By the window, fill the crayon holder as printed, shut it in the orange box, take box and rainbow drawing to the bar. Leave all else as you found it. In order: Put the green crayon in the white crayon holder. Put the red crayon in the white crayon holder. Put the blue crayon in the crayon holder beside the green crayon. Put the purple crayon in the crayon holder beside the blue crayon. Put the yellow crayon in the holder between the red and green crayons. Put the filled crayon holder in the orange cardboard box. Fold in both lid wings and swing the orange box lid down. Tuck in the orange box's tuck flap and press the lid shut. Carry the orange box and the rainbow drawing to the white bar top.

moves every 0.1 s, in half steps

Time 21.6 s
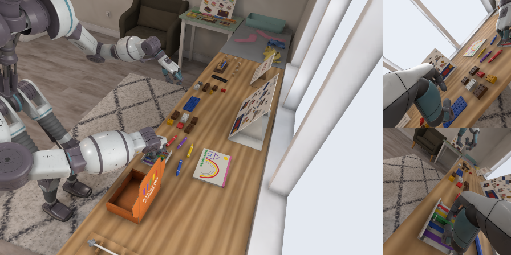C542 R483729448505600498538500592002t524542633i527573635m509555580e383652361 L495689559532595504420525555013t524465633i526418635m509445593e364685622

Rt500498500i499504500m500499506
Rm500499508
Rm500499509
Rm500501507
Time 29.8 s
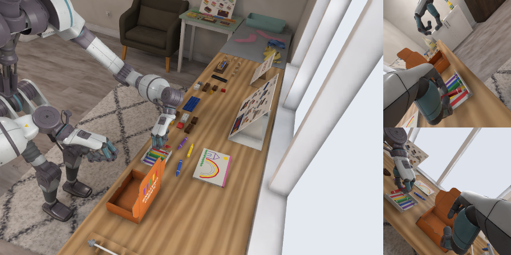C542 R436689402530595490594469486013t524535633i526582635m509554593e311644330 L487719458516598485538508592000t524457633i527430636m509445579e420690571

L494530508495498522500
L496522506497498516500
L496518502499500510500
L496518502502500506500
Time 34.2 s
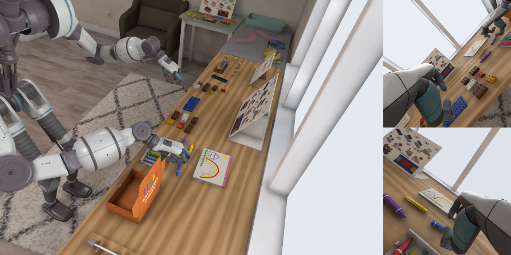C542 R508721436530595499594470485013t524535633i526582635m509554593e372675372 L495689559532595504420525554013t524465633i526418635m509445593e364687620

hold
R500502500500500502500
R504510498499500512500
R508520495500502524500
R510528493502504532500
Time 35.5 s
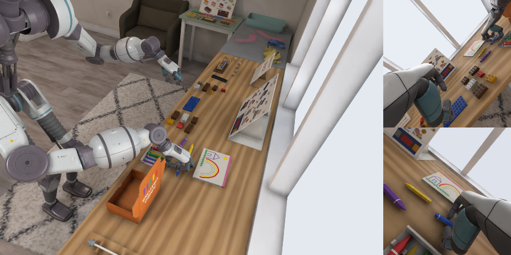C542 R509731434501600500598499482012t524535633i526581634m509554593e384669377 L495689559532595504420525554013t524465633i526418635m509445593e364687619

Rt500504501i500497502
hold
Ri500497502
Rt500502500i500496501
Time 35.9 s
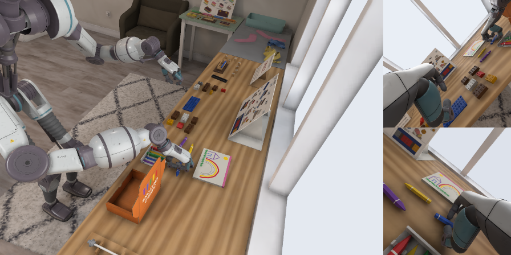C542 R509731434501600500598499482008t524539633i526579634m509554593e384670377 L495689559532595504420525554013t524465633i526418635m509445593e364687619

hold
Rt500502500i500496501
Rt500502500i500497501
Rt500503501i500497502
Ri500497502
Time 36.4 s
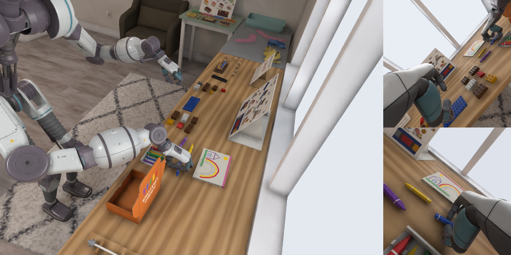C542 R509731434501600500598499482003t524541633i527574634m509554593e384670378 L495689559532595504420525554013t524465633i526418635m509445593e364687619

Rt501500500i500500501
Rt501500499m500500499
Rt501502498i500499499m500500497
Rt501502499m500499496
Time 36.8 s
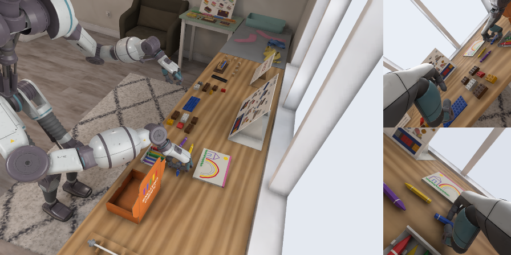C542 R509731434501600500598499482002t524542632i527573633m509554591e384670377 L495689559532595504420525554013t524465633i526418635m509445593e364687619

Rm500500496
Ri500498501m500500496
hold
Rm500500497
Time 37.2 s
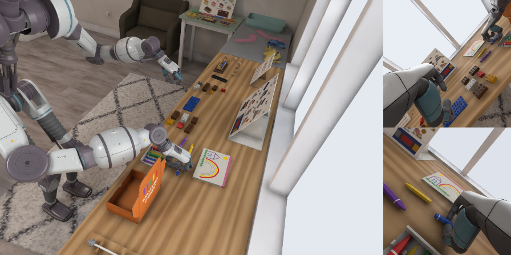C542 R509731434501600500598499482002t524542632i527573634m509554586e384670378 L495689559532595504420525554013t524465633i526418635m509445593e364687620

hold
R496508500
R496500500
R498490500t500502500m500500499
R498476500i500498500
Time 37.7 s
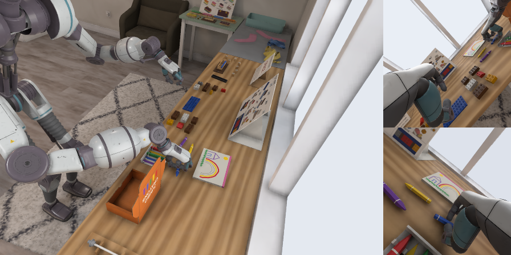C542 R509731434500600500598500482001t524542632i527573635m509554585e384670377 L495689559532595504420525554013t524465633i526418635m509445593e364687620

R496456502498496498500t500503500i501497499
R488440503496486494500t500503499e496474470
R476436506495470488500t500504499i500497499m500501498
R461448512491452481500i500496499m500501497
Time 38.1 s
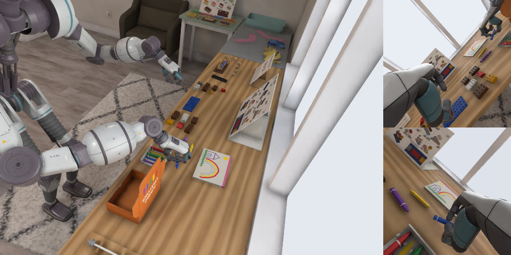C542 R506718435507600497600493497000t524544632i527572635m509555583e382665371 L496689559532595504420525554013t524465633i526418635m509445593e364687620

R449464515489440477500t500505498i500495498
R447470515492434475500i501495498m500501497
R447478515493432478500e452452427
R447488515491430483500t501505498
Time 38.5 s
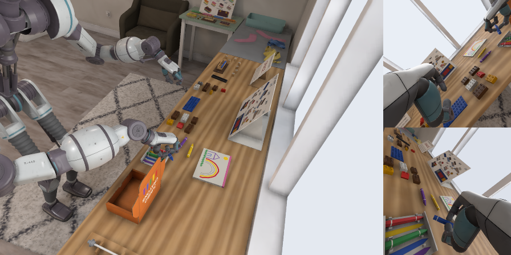C542 R496712438526597497588478543000t524544632i527571635m509556580e372659357 L495689559532594504420525555013t524465633i526418635m509445593e364687619

R449500515491430489500m500500499
R451510515492432498500
R455516513494436502500
R459518509494442506500
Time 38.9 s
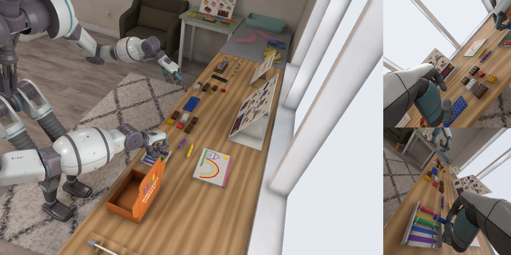C542 R486714442529596502557480579000t524544633i527571635m509556579e372642347 L495689559532594504420525554013t524465633i526418635m509445593e364687619

R463524508492446507500
R467522508492452507500
R473518508494458506500 L500500500
R482512507498472506500
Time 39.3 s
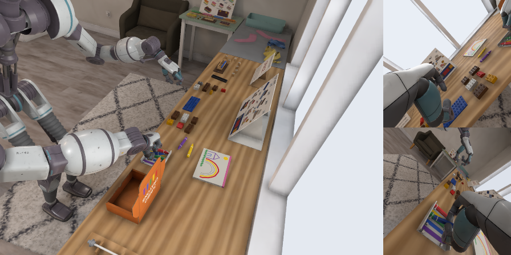C542 R480718443525597505530487595000t524544633i527571635m509556579e377635347 L495689559532595504420525554013t524465633i526418635m509445593e364687620

R492506503500488504500
R498500502
hold
hold
R502510500508498502500
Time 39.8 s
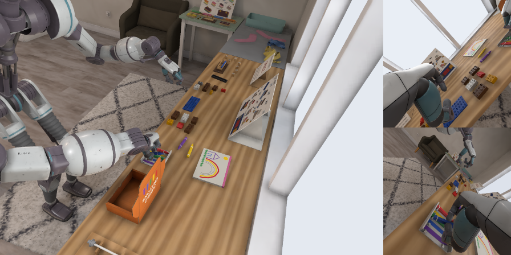C542 R479718443524597506528487595000t524544633i527571635m509556579e377636348 L495689559532595504420525554013t524465633i526418635m509445593e364687620

R504522498520496505500
R502532496526496508500
R500530498521498509500
R498524500513500509500
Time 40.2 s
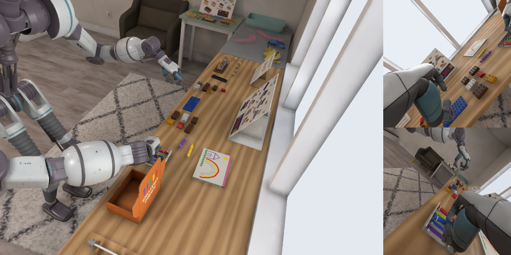C542 R479723444518596521526475593000t524544633i527571635m509556579e374647351 L495689558532595504420525555013t524465633i526418635m509445593e364687620

R498520502506500506500
R498520502502500506500
R498520500502500506500
R500514500t500502499i500498499e504504504
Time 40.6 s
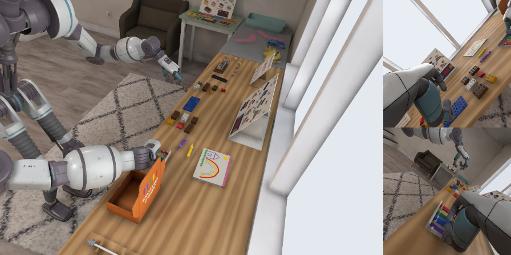C542 R479727444514596524527473592000t525544633i527571635m509556579e374650353 L495689559532595504420525554013t524465633i526418635m509445593e364687620

Rt499500500i500499500e504498500
R500502500500500500500t500499500i500501500
Rt500499500
Rt500499500i500502500
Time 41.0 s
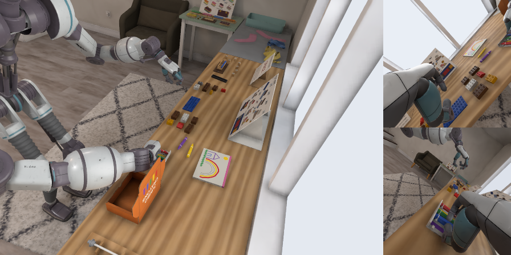C542 R479728444513596524528473592001t524543633i527572635m509556579e374650353 L495689559532595504420525554013t524465633i526418635m509445593e364687620

Rt500498500i500503500
Rt500497500i499504500
Rt500498500i499504501
hold
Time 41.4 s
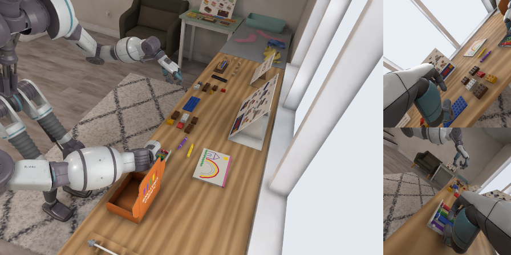C542 R479728444513596524528473592005t524540633i527575635m509556579e374650353 L495689559532595504420525554013t524465633i526418635m509445593e364687620

Ri500502500
Ri500501500
hold
Ri500499500
hold
Rm500500501
R500488500i500501500m500499506
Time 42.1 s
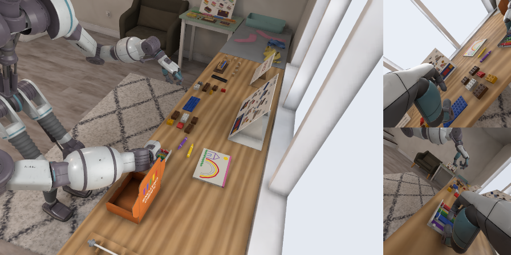C542 R479728444513596524528473592006t524540633i526576635m509556580e374650353 L495689559532595504420525554013t524465633i526418635m509445593e364687620

R502470500i500501500m500498509
R509458509500514500500t500496500i500504500m500498509
R519458523498534498500t500495500i499505500m500500507e507448478
R520468529500542498500m500501505e515438481
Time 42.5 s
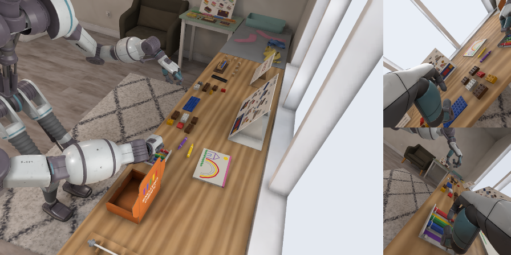C542 R482720447517596521541473587010t524537633i526580635m509554590e375644350 L495689559532595504420525554013t524465633i526418635m509445593e364687620

R518476525500534496500e521442487
R513490519500526496500m500500502e522452495
R513494517500524498500e518466499
R513490517502524498500
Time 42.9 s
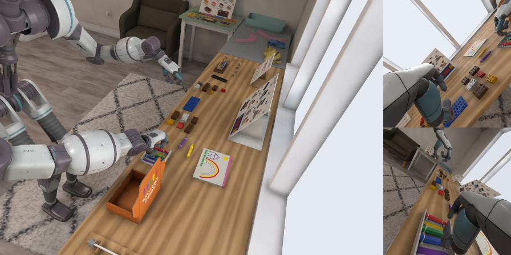C542 R485717451522596518557472577012t524535633i526582635m509554593e380634349 L495689559532595504420525554013t524465633i526418635m509445593e364687620

R511494521502524498500
R515490521500526496500e481562513
R520490525500534496500e470598526
R526490528502542496500e467618542
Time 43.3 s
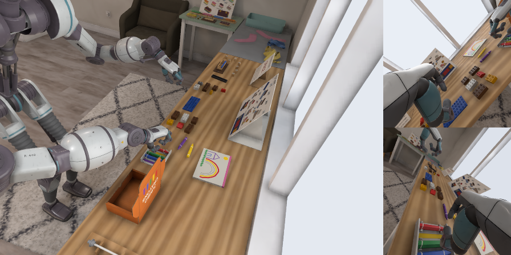C542 R488715456527595514572471563012t524535633i526582635m509554593e377645352 L495689559532595504420525555013t524465633i526418635m509445593e364687620

R528492530502546498500
R536492536504554498500
R543498547508568499500
R549506555514578501500e505630637
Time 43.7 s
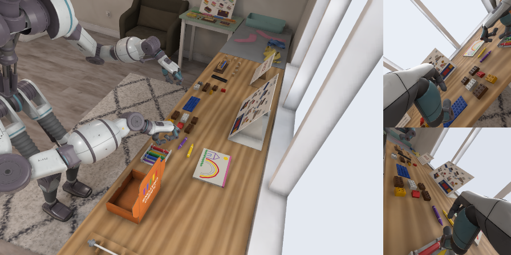C542 R496715464530595507591469527012t524535633i526582635m509554593e374669367 L495689559532595504420525554013t524465633i526418635m509445593e364687620

R551514555518580501500e519612651
R551520555520578501500e524590658
R547528553520576503500e526572660
R541522547518564503500e527546642
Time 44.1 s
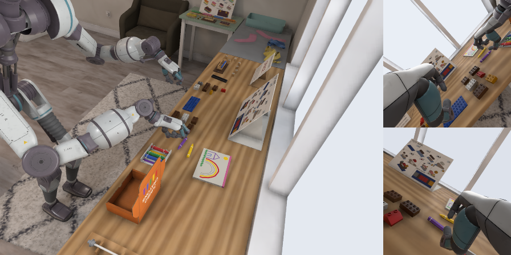C542 R505718474530595506593472478012t524535633i526582635m509554593e378688398 L495689559532595504420525554013t524465633i526418635m509445593e364687620

R530520536514548503500e521526610
R517514521508532502500e514512569
R505510508e508506533
hold
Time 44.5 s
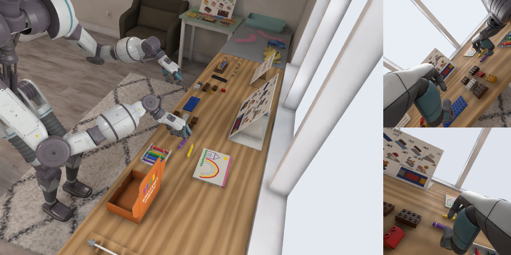C542 R510721479530595506585476454012t524535633i526582635m509554593e382692413 L495689559532595504420525554013t524465633i526418635m509445593e364687620

hold
hold
R504510498497500512500
R508522497494500526500
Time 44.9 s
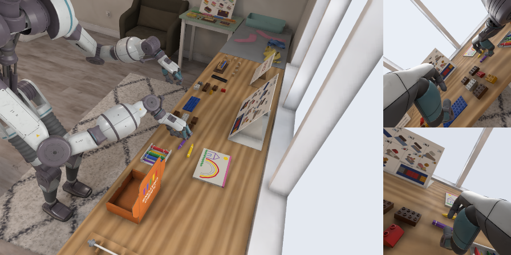C542 R510722479527596505586478454012t524535633i526582635m509554593e383691414 L495689559532595504420525554013t524465633i526418635m509445593e364687620

R512526495494500534500
R510530493494498536500
R508530495494498528500
R504528494495500520500
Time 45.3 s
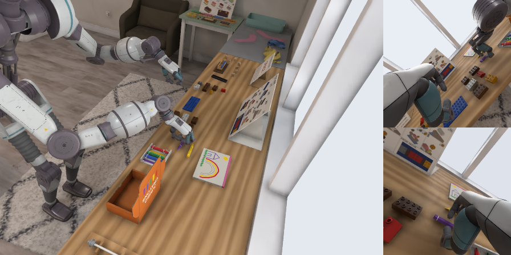C542 R511729477503600500590497456012t524535633i526582635m509554593e391686420 L496689559532595504420525554013t524465633i526418635m509445593e364687620

R502524498497500510500
R500518498500500504500
R498514500
hold
hold
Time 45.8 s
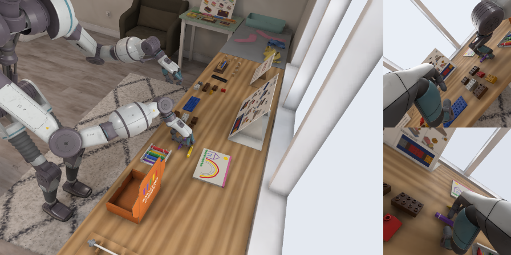C542 R511731477500600500590500455012t524535633i526582634m509554593e392686422 L495689559532595504420525555013t524465633i526418635m509445593e364687620

Rt500501500i500499501
Rt500505500i501496501
hold
Ri500496501
Ri500496501
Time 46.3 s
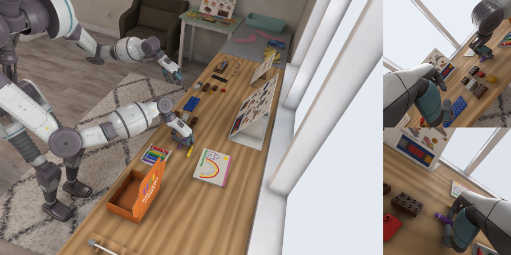C542 R511731477500600500590500455006t524540633i527578634m509554593e392686422 L495689559532595504420525554013t524465633i526418635m509445593e364687620

Ri500496501
Rt499501500i500496501
Rt499503500i500496501
Rt500503500i500496501
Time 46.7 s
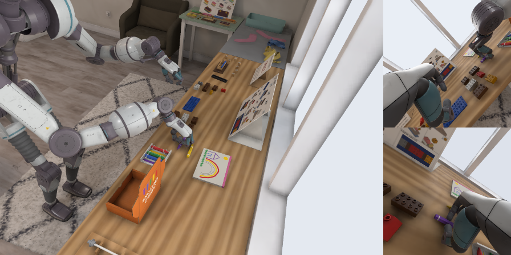C542 R511731477500600500590500455002t524542633i527573635m509554593e392686422 L495689559532595504420525554013t524465633i526418635m509445593e364687620

Rt501499500i500501501
Rt501501499i500499500m500500499
Rt500502498i500499499m500500497
Rt500503499m500499496
Ri500498500m500500496
Rm500500496
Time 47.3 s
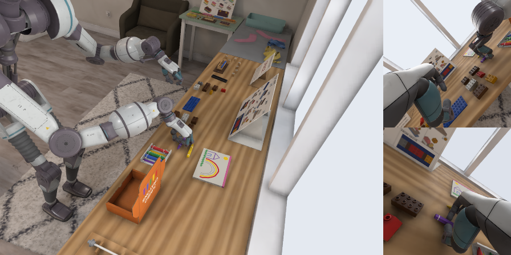C542 R511732477500600500590500455001t524542632i527573634m509554588e392686422 L495689559532595504420525554013t524465633i526418635m509445593e364687620

Rm500500496
Rm500500497
R500504500i500497500
R500498500m500501499e504494494
